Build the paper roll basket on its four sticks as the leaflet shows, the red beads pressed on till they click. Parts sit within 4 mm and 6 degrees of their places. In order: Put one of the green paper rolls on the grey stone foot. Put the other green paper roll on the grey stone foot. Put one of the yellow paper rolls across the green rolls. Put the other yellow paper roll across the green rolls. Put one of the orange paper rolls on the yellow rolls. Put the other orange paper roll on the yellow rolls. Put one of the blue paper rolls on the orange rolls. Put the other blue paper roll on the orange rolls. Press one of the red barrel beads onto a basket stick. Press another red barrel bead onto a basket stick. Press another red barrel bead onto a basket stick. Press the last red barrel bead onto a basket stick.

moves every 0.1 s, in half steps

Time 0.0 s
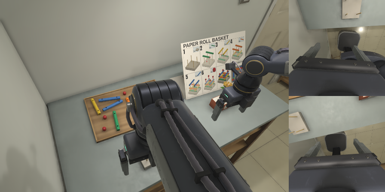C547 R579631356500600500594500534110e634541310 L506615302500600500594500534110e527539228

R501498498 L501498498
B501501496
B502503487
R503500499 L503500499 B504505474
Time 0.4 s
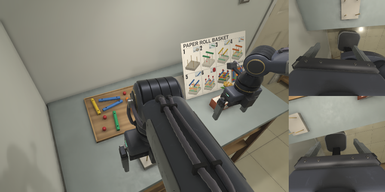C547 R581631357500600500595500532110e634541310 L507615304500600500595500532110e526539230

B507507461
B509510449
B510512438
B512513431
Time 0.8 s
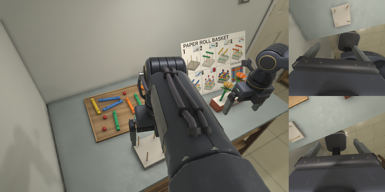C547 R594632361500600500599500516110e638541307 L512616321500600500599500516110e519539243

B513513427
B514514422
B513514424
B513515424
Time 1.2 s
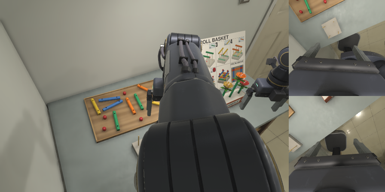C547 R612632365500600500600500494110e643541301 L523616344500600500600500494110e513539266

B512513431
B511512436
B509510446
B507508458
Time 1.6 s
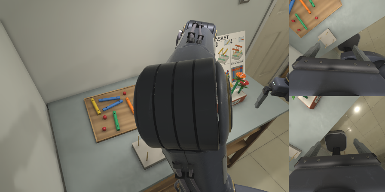C547 R627631364500600500597500476110e646541295 L536615359500600500597500476110e512539285

B505506469
B502503485
hold
hold
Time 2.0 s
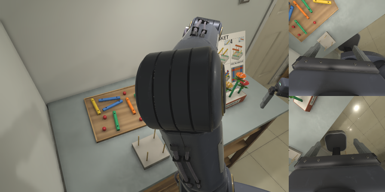C547 R630631363500600500596500472110e647541293 L539615362500600500596500472110e512539291

hold
hold
L488508501500496500500
L475518505500492500500
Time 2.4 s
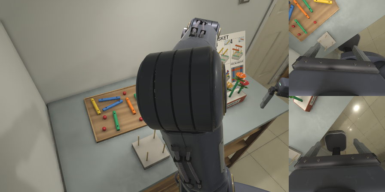C547 R630631363500600500596500472110e647541293 L538616362500600500596500473110e512539291

L452534513500488500500
L433548519500484500460
L423558522502482501460
L421560521502484501460
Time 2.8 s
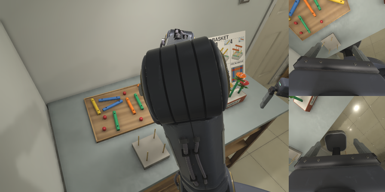C547 R630631363500600500596500472110e647541293 L523628367500600500599500485099e513539294

L418562522500484500460
L418562522500482500460
L418562522502482501460
L418564522502482501466
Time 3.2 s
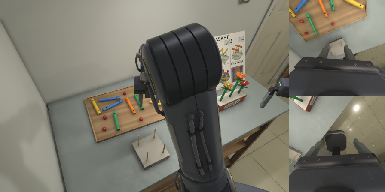C547 R630631363500600500596500472110e647541293 L506641372501600499600499498041e513540305

L420564523502482501500
L423564522502482501500
L423564522501484503500
L423564521501484503500
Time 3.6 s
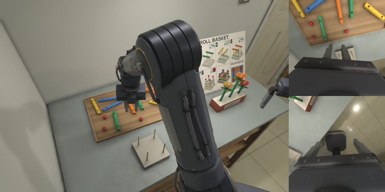C547 R630631363500600500596500472110e647541293 L489656377500600499599500511029e511546319

L426566520502482501500
L429566519502482501500
L439560517502484501500
L452552513502484501500
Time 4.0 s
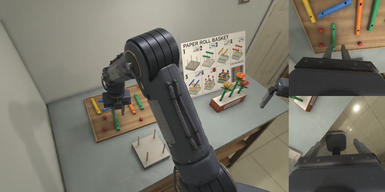C547 R630631363500600500596500472110e647541293 L474670381500600500597500523029e505555332

L471538507500486500500
L487524502500490500500
L496510500
L501502498502498501500
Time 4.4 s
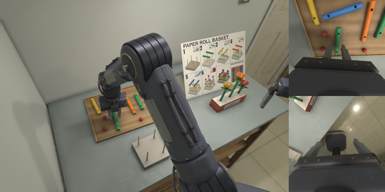C547 R630631363500600500596500472110e647541293 L471674382500600500596500529029e502560336

hold
hold
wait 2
L502496496
L504496497
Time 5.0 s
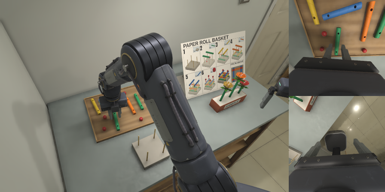C547 R630631363500600500596500472110e647541293 L471674382500600500596500530029e502560336

L504496497
hold
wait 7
L501510498
L501522498
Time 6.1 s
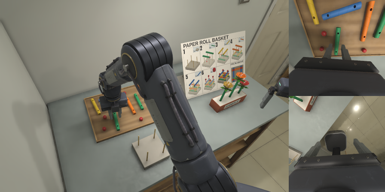C547 R630631363500600500596500472110e647541293 L471675382500600500596500530029e502560336

L500532500
L500534500
L501526498
L502514496
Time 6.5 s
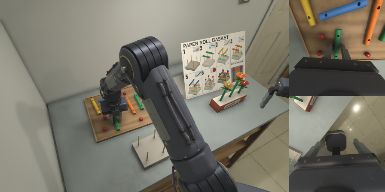C547 R630631363500600500596500472110e647541293 L471682382500600500596500530029e501564340

L502504496
hold
L501498498
L501498498500500500496
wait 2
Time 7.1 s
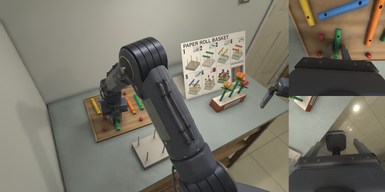C547 R630631363500600500596500472110e647541293 L471683382500600500596500530029e501565340

hold
L501498498500500500496
hold
L501498498500500500496
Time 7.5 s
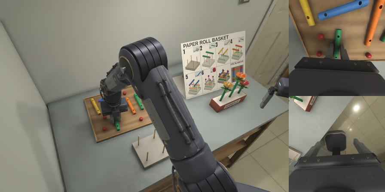C547 R630631363500600500596500472110e647541293 L471683382500600500596500530021e501565340

hold
L502498496502500501496
hold
L501498498500500500496
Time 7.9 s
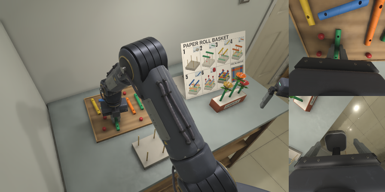C547 R630631363500600500596500472110e647541293 L471683382500600500595500530015e501564340

hold
L501498498500500500496
hold
hold
hold
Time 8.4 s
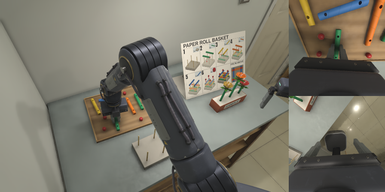C547 R630631363500600500596500472110e647541293 L471683382500600500596500530015e501565340

L501484498
L502466496500502500500
L506446492500508500500
L511436488500514500500
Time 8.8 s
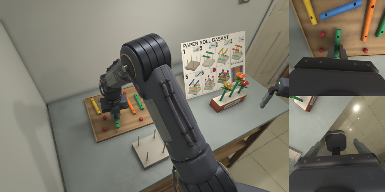C547 R630631363500600500596500472110e647541293 L472677382500600500596500527015e502561337

L520438479500524500500
L529444470500532500500
L536452462500536500500
L540458458500538500500
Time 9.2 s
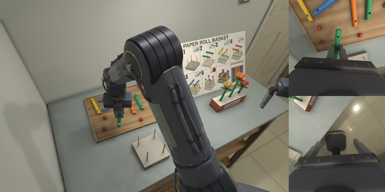C547 R630631363500600500596500472110e647541293 L478664375500600500600500502015e505552327

L545464454500538500500
L545470454498538499500
L547474450498538499500
L547478450500538500500
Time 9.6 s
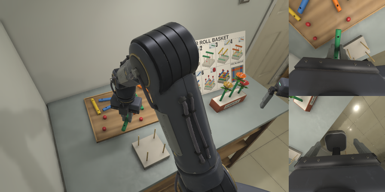C547 R630631363500600500596500472110e647541293 L488658366500600500597500475015e509545315

L547480450500538500500
L547482450498536499500
L549486451498536499500
L550490449500538500500
